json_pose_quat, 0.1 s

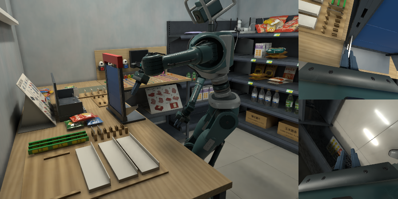R 260 -303 557, 52 -15 -84, -85 -15 -50, 17. L 446 223 970, 42 36 -83, 65 -76 0, 2. Base. Camera 76 1333 1274, 23 -93 -28, -97 -23 -4
{"right": {"position": [0.260, -0.303, 0.557], "rotation": [0.123, -0.713, 0.641, -0.256], "gripper": 0.017}, "left": {"position": [0.446, 0.223, 0.970], "rotation": [0.098, -0.899, -0.330, -0.271], "gripper": 0.002}, "base": [0.000, 0.000, 0.000]}

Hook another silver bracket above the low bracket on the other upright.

{"left": {"position": [0.446, 0.223, 0.968], "rotation": [0.100, -0.899, -0.329, -0.272], "gripper": 0.000}}
